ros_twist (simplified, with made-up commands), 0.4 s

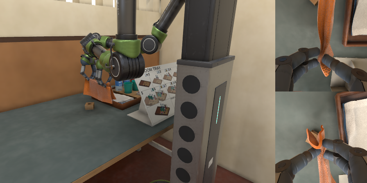R 585 49 180, 0 0 -100, -10 -99 0, 1, tips 0 -9 142, 12 10 145, -12 9 145. L 405 68 180, 0 -1 -100, -10 -99 1, 3, tips 0 9 142, 12 -10 144, -12 -11 145. Base. Camera -363 664 448, 63 -71 -31, -75 -66 0

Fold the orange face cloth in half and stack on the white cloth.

right_twist: {linear: {x: 0.000, y: 0.000, z: 0.000}, angular: {x: 0.00, y: 0.00, z: 0.00}}
right_gripper: {position: 0.000}
right_thumb: {thumb_x: 0.000, thumb_y: 0.000, thumb_z: 0.000}
right_index: {index_x: 0.000, index_y: 0.000, index_z: 0.000}
right_middle: {middle_x: 0.000, middle_y: 0.000, middle_z: 0.000}
left_twist: {linear: {x: 0.000, y: 0.000, z: 0.000}, angular: {x: 0.00, y: 0.00, z: 0.00}}
left_gripper: {position: 0.000}
left_thumb: {thumb_x: 0.000, thumb_y: 0.000, thumb_z: 0.000}
left_index: {index_x: 0.000, index_y: 0.000, index_z: 0.000}
left_middle: {middle_x: 0.000, middle_y: 0.000, middle_z: 0.000}
cmd_vel: {linear: {x: 0.029, y: -0.053}, angular: {z: -0.002}}
